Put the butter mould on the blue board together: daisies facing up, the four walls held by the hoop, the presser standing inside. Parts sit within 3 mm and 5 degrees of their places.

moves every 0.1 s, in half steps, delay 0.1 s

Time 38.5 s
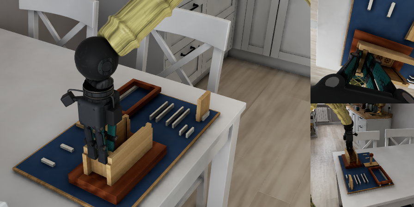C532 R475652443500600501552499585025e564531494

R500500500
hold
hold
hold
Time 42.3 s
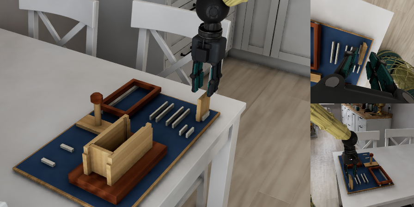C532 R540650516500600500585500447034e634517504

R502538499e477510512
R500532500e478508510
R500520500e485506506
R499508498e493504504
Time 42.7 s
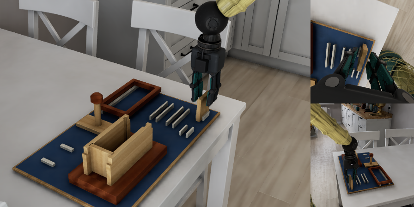C532 R541657516500600500585500447034e629518506

Re498502501
hold
R500500500500500500466
hold
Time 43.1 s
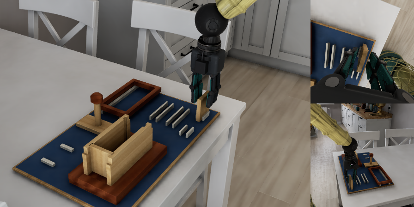C532 R541658516500600500585500447033e628519507

hold
R499500498
hold
hold
hold
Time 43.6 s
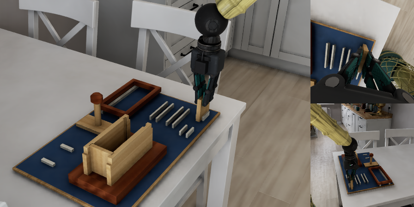C532 R541658516500600500585500447011e628519507

R500490500
R500476500
R498444496500498500500e534490486
R494412492500494500500e549486481
R481394481500482500500e546488480
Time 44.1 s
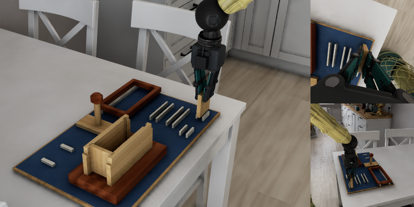C532 R540652516500600500585500448011e632517505

R463392465502466499500e529492487
R444418446501448497500e497502504
R428448434499434498500e467512518
R419478425497426499500e443518524
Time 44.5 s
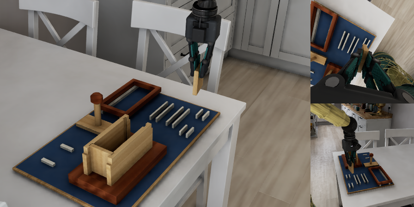C532 R533631509500600501595500470011e638515502

R417494422498424501500e428520527
R416500420498422501500e420522525
R414500421498420501500e416524520
R414502421498422501500e411526516
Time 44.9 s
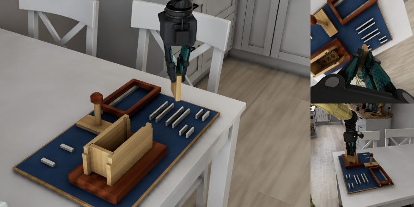C532 R516628493501600501597499525011e623519506

R417502422498424501500e411524512
R425504429498430501500e417524506
R437508441498440501500e428522502
R456514460498460501500e447520503
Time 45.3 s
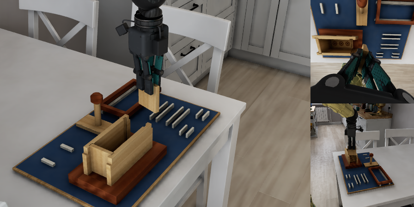C532 R497628475501600501565499576011e601524508

R476518477498478501500
R490514490499490503500
R496506497
R499502498
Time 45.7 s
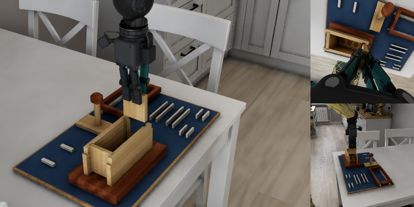C532 R492631471500600500553500585011e597526508

hold
hold
hold
hold
R500504500
